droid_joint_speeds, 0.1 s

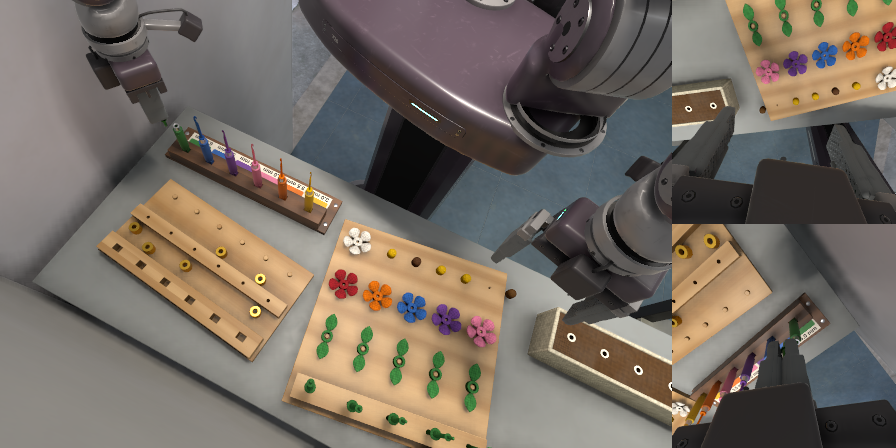R joints 12 10 52 96 0 23 1, 374 -252 169, 0 0 -100, -22 -98 0, 5. L joints 40 4 15 148 -2 13 -38, 208 312 247, 0 1 -100, 0 -100 -1, 94. Torso joints 806. Base. Camera 499 199 663, -36 -23 -91, -70 71 10

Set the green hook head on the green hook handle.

[0.09, -0.05, 0.07, 0.09, 0.00, -0.11, -0.08, 1.00, 0.01, 0.00, 0.00, 0.01, 0.00, 0.00, -0.01, 0.00, 0.000, 0.000, 0.000, 0.00]
